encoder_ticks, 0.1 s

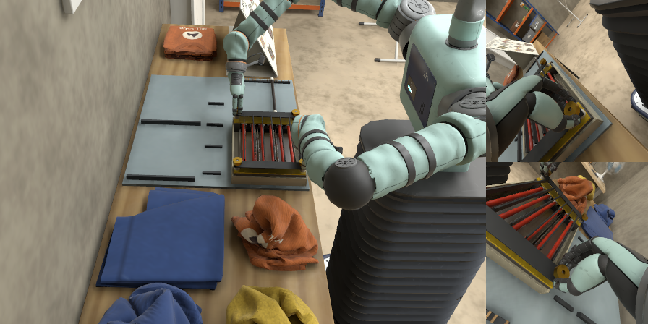R joints 99 58 -127 78 -21 49 66, 526 -241 82, 1 0 -100, 7 100 0, 19, tips 12 23 104, 20 54 105, 5 54 105. L joints 80 46 -89 117 91 -43 4, 345 0 82, -1 1 -100, 8 100 1, 18, tips 12 -24 104, 20 -55 106, 5 -55 105. Torso joints 260. Base. Camera 562 979 927, -4 -75 -66, -100 1 5
3173,2713,604,2937,1810,2605,2798,19,12,23,104,20,54,105,5,54,105,2958,2577,1036,3384,3080,1558,2090,18,12,-24,104,20,-55,106,5,-55,105,260,0,0,2048

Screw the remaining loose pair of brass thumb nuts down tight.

3227,2755,542,3084,1937,2297,3075,4,14,38,100,19,47,103,4,44,101,2952,2529,1073,3268,3425,1418,1633,3,15,-37,100,19,-47,104,5,-50,103,260,0,0,2048
